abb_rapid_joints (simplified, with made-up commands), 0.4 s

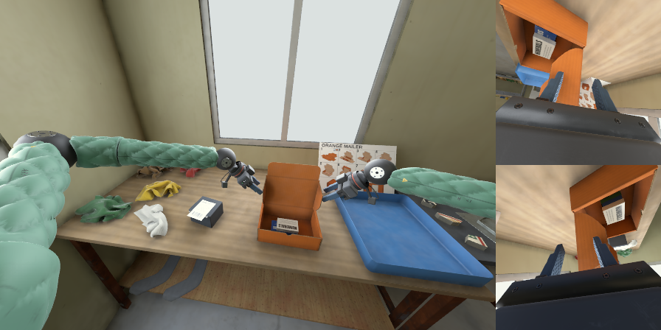R joints 90 55 -95 111 -76 46 -29, 772 -146 180, 20 64 -75, -97 25 -5, 55. L joints 101 56 -109 117 96 -36 -11, 749 141 179, 29 -60 -74, 92 39 4, 55. Torso joints 637. Base. Camera 151 24 623, 85 23 -48, 26 -96 0
T_ROB_R: MoveAbsJ [90.3,55.4,-95.2,110.7,-75.9,45.6,-28.6], v10, fine, tool0;
T_ROB_R: g_MoveTo 54.7;
T_ROB_L: MoveAbsJ [101.3,55.8,-109.2,116.7,95.9,-36.2,-11.1], v10, fine, tool0;
T_ROB_L: g_MoveTo 55.3;
Set_torso [636.6];
Set_base [0.0,0.0,0.0];

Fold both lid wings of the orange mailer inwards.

T_ROB_R: MoveAbsJ [85.2,52.4,-89.6,103.8,-60.7,54.1,-54.5], v80, fine, tool0;
T_ROB_R: g_MoveTo 54.9;
T_ROB_L: MoveAbsJ [94.1,54.5,-101.4,110.2,116.6,-42.6,-44.1], v80, fine, tool0;
T_ROB_L: g_MoveTo 55.4;
Set_torso [638.7];
